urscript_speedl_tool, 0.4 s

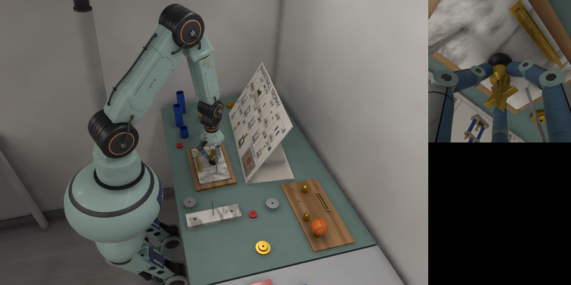R -45 948 982, 0 100 1, -49 -1 87, 21, tips 0 -18 146, 18 9 147, -15 10 146. Base. Camera 1010, -3 66 75, 100 4 0

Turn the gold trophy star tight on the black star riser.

speedl(in_tool([0.000, -0.001, -0.001, 0.00, -0.01, 2.09]), a=5)
rq_move(245)
set_thumb([0.000, 0.003, -0.002])
set_index([-0.005, -0.001, -0.004])
set_middle([0.001, -0.002, -0.001])
set_base([0.000, 0.000, 0.000])
